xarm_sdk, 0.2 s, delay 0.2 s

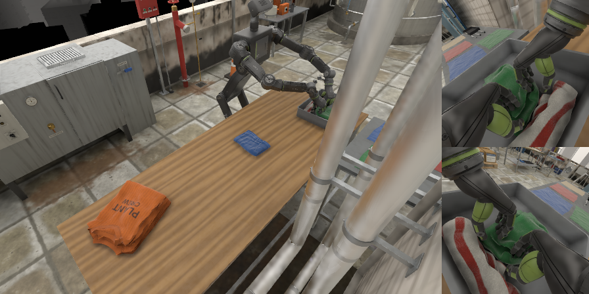R 624 24 46, -21 20 -96, 93 36 -12, 24, tips 15 28 124, 21 65 125, 5 68 125, -13 66 121, -28 68 109. L 625 103 49, -24 -19 -95, -88 46 13, 24, tips 14 -26 124, 21 -66 125, 4 -66 125, -13 -66 122, -28 -68 109. Base. Camera 1134 -1568 1113, -51 53 -68, 74 67 -4
right.set_servo_cartesian([623.9, 24.4, 45.8, -172.6, -14.9, 109.1])
right.set_gripper_position(212)
right.move_thumb(15.0, 27.9, 124.3)
right.move_index(21.2, 65.4, 125.0)
right.move_middle(4.6, 68.3, 124.9)
right.move_ring(-12.8, 66.2, 121.5)
right.move_little(-28.0, 68.1, 109.0)
left.set_servo_cartesian([624.8, 102.7, 48.8, 172.5, -15.8, -115.7])
left.set_gripper_position(215)
left.move_thumb(14.4, -26.5, 124.3)
left.move_index(21.1, -65.8, 125.5)
left.move_middle(3.7, -65.7, 125.0)
left.move_ring(-12.7, -66.2, 121.5)
left.move_little(-27.9, -68.0, 109.3)
base.move(0.0, 0.0, 0.0)

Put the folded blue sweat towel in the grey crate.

right.set_servo_cartesian([609.7, 25.3, 58.0, -165.7, -17.5, 107.1])
right.set_gripper_position(232)
right.move_thumb(15.0, 26.5, 124.2)
right.move_index(21.2, 66.5, 125.1)
right.move_middle(3.6, 68.0, 124.9)
right.move_ring(-12.8, 67.1, 121.5)
right.move_little(-28.0, 69.1, 109.0)
left.set_servo_cartesian([611.3, 102.9, 61.3, 165.6, -18.3, -113.6])
left.set_gripper_position(228)
left.move_thumb(15.0, -26.8, 124.4)
left.move_index(21.1, -66.6, 125.4)
left.move_middle(3.7, -67.7, 125.2)
left.move_ring(-12.7, -67.4, 121.5)
left.move_little(-27.9, -69.1, 109.4)
